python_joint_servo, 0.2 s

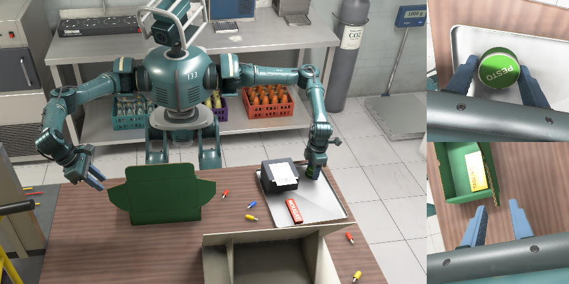R joints 106 35 -97 47 129 -94 -75, 594 -239 236, -2 52 -85, 100 2 -1, 32. L joints 83 89 -92 95 -91 81 -82, 371 525 22, 0 0 -100, 100 3 0, 58. Torso joints 368. Base. Camera 1486 67 1132, -77 4 -64, 6 100 0
right.servo_j([1.851, 0.609, -1.687, 0.821, 2.251, -1.642, -1.307])
right.gripper.move(0.032)
left.servo_j([1.446, 1.553, -1.609, 1.661, -1.584, 1.410, -1.432])
left.gripper.move(0.058)
torso.move(0.368)
base.move(0.000, 0.000, 0.000)

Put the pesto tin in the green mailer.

left.gripper.move(0.055)
